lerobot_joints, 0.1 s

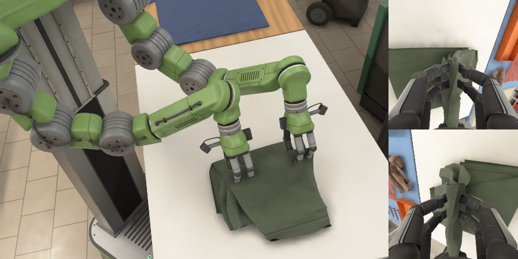R joints -40 10 47 56 109 134 19, 535 63 145, 32 -20 -93, -75 55 -37, 3, tips 19 -11 144, 18 7 143, -18 8 143, -18 -12 145. L joints 8 19 30 67 152 126 -84, 646 208 145, 29 -24 -93, 74 -55 38, 3, tips 19 11 145, 18 -9 143, -18 -9 143, -18 11 144. Torso joints 748. Base. Camera 883 -445 1064, -46 47 -75, 80 58 -13
{"right_j1.pos": -39.8, "right_j2.pos": 10.3, "right_j3.pos": 47.4, "right_j4.pos": 56.1, "right_j5.pos": 108.7, "right_j6.pos": 133.7, "right_j7.pos": 19.2, "right_grip.pos": 2, "right_thumb_x.pos": 18.9, "right_thumb_y.pos": -11.3, "right_thumb_z.pos": 144.1, "right_index_x.pos": 18.4, "right_index_y.pos": 7.3, "right_index_z.pos": 142.5, "right_middle_x.pos": -18.4, "right_middle_y.pos": 8.1, "right_middle_z.pos": 143.2, "right_ring_x.pos": -18.4, "right_ring_y.pos": -12.2, "right_ring_z.pos": 144.9, "left_j1.pos": 8.2, "left_j2.pos": 19.2, "left_j3.pos": 30.3, "left_j4.pos": 67.5, "left_j5.pos": 152.1, "left_j6.pos": 126.2, "left_j7.pos": -84.1, "left_grip.pos": 2, "left_thumb_x.pos": 18.6, "left_thumb_y.pos": 10.6, "left_thumb_z.pos": 144.5, "left_index_x.pos": 18.4, "left_index_y.pos": -8.5, "left_index_z.pos": 142.9, "left_middle_x.pos": -18.4, "left_middle_y.pos": -8.9, "left_middle_z.pos": 143.2, "left_ring_x.pos": -18.4, "left_ring_y.pos": 10.6, "left_ring_z.pos": 144.3, "t1.pos": 748.3, "forward.pos": 0.0, "left.pos": 0.0, "turn_left.pos": 0.0}

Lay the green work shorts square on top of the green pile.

{"right_j1.pos": -40.9, "right_j2.pos": 9.7, "right_j3.pos": 46.8, "right_j4.pos": 56.5, "right_j5.pos": 110.1, "right_j6.pos": 134.5, "right_j7.pos": 20.5, "right_grip.pos": 0, "right_thumb_x.pos": 18.6, "right_thumb_y.pos": 12.5, "right_thumb_z.pos": 130.2, "right_index_x.pos": 18.4, "right_index_y.pos": -23.2, "right_index_z.pos": 122.6, "right_middle_x.pos": -18.4, "right_middle_y.pos": -24.3, "right_middle_z.pos": 122.3, "right_ring_x.pos": -18.4, "right_ring_y.pos": 24.0, "right_ring_z.pos": 121.7, "left_j1.pos": 9.1, "left_j2.pos": 17.1, "left_j3.pos": 31.3, "left_j4.pos": 67.8, "left_j5.pos": 149.6, "left_j6.pos": 128.3, "left_j7.pos": -86.5, "left_grip.pos": 0, "left_thumb_x.pos": 18.4, "left_thumb_y.pos": -13.5, "left_thumb_z.pos": 131.0, "left_index_x.pos": 18.4, "left_index_y.pos": 23.8, "left_index_z.pos": 122.2, "left_middle_x.pos": -18.4, "left_middle_y.pos": 23.4, "left_middle_z.pos": 122.9, "left_ring_x.pos": -18.4, "left_ring_y.pos": -23.8, "left_ring_z.pos": 122.3, "t1.pos": 748.4, "forward.pos": -0.2, "left.pos": 0.1, "turn_left.pos": 0.0}
